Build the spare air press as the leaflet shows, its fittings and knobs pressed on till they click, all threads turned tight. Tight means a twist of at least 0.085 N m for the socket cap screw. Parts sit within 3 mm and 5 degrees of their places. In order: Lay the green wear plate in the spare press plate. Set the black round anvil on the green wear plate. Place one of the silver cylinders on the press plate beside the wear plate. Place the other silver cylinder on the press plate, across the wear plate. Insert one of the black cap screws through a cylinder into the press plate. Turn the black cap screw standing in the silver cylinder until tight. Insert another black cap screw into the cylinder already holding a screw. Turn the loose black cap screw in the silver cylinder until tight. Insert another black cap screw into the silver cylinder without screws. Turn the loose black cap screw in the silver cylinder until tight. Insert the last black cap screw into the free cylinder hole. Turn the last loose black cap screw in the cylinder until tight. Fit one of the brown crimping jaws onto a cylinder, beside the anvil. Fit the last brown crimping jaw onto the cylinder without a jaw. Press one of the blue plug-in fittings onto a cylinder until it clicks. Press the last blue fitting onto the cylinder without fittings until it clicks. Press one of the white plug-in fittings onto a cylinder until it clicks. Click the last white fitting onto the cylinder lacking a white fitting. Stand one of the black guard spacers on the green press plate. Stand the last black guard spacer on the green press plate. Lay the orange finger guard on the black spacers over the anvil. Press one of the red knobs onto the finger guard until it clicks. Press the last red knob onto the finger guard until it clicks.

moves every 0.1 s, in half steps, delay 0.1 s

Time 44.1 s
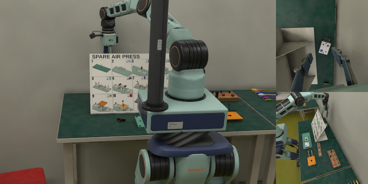C519 R464619693500600500467500594070e514533623

R513548514500544500500
R514560517500554500500
R517574516500556500500
R513578514502548501500
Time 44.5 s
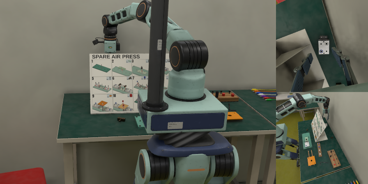C519 R467630696500600499499501600070e513538625

R509564508502530501500
R504544502
R500522500500502500500
hold
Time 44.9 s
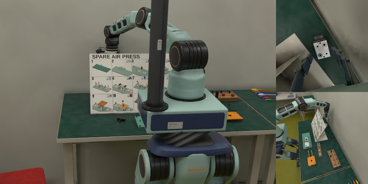C519 R468643697500600500518500598070e513545626

R500500500
hold
R500502500
R500514500
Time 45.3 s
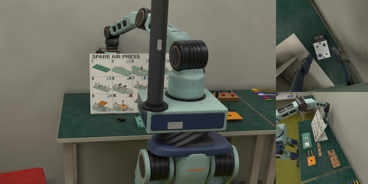C519 R468643698500600500518500598070e513546627

R500530500
R500538500
R500536500
R500534500
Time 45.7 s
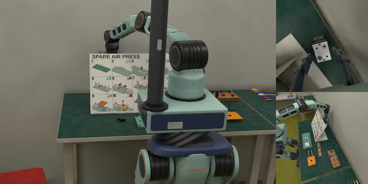C519 R468649697500600500518500598070e512549627

R499528502
R500516500502500501500
hold
R500498500
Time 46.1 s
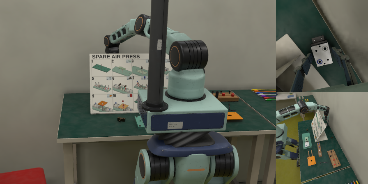C519 R468654697500600500518500598070e512553627

R499500502500500500472
hold
hold
hold
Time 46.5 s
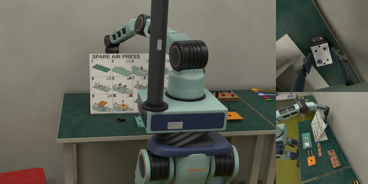C519 R468654698500600500518500598057e512553627

hold
hold
hold
hold
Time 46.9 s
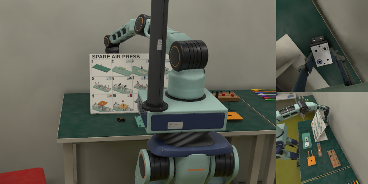C519 R468654698500600500518500598053e512553627

R501478498
R502452496500498500500
R506422492500492500500
R508410486500488500500
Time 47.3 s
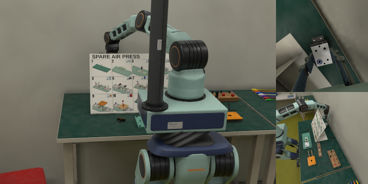C519 R469645697500600501515499599053e513544626

R508422486500488500500
R507444488498490499500
R505472493
hold
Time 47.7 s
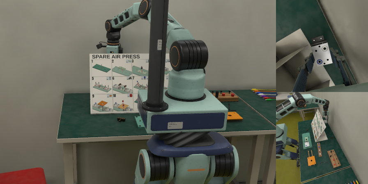C519 R470633694500600500508500600053e516535624

hold
hold
hold
B500497500
B500494500
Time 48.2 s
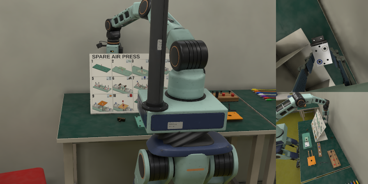C519 R470633694500600500508500600053e516535624

B500489500
B500485500
B500481500
B500477500
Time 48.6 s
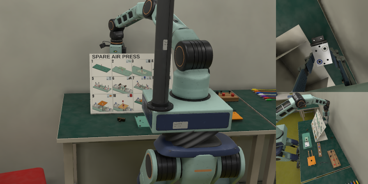C519 R476633695500600500508500600053e520535625

B500474500
B500471500
B500468500
B500466500
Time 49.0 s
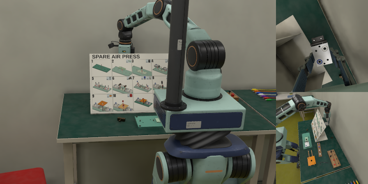C519 R488633697500600500508500600053e531535627

B500465500
B500463500
B500462500
B500463500
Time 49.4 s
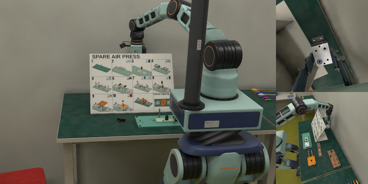C519 R503633699500600500508500600053e547535629

B500463500
B500465500
B500466500
B500469500
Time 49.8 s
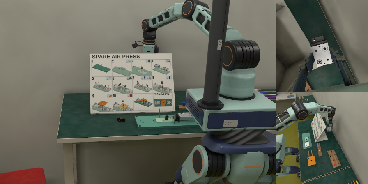C519 R519633702500600500508500600053e563535631

B500471500
B501474500
R498498499 B501477500
B500481500
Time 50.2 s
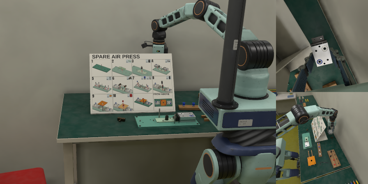C519 R532633704500600500508500600053e576535634

B499485500
B500489500
B500493500
hold
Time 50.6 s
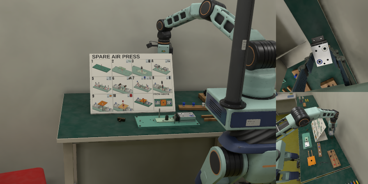C519 R537633705500600500508500600053e583535634

hold
hold
hold
hold
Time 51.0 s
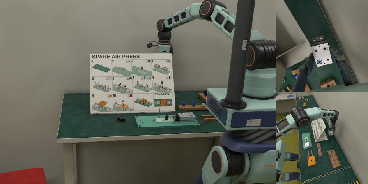C519 R538633705500600500508500600053e583535635

R522498499
R546498498
R579496499
R598498494500502500500
